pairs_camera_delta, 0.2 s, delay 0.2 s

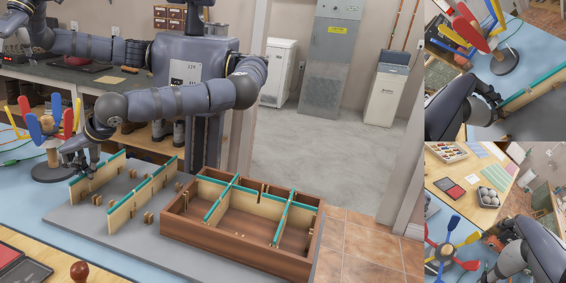R -508 -195 839, -7 91 42, -35 37 -86, 96, tips 15 -12 123, 21 106 124, 4 106 125, -13 107 122, -28 104 102. L -317 79 823, -7 90 42, 92 22 -33, 3, tips 15 -36 125, 25 -54 126, 7 -54 126, -10 -40 66, -21 -39 59. Camera 513, 7 -91 -42

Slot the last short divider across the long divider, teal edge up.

R: position x=+0 y=+0 z=+0 rotation rx=+0.0 ry=+0.1 rz=+0.0 | L: position x=+2 y=-18 z=-9 grip=-3 thumb thumb_x=+3 thumb_y=-24 thumb_z=-10 index index_x=-3 index_y=+9 index_z=-5 middle middle_x=-1 middle_y=+11 middle_z=-6 ring ring_x=+0 ring_y=+0 ring_z=-5 little little_x=+1 little_y=-1 little_z=-4
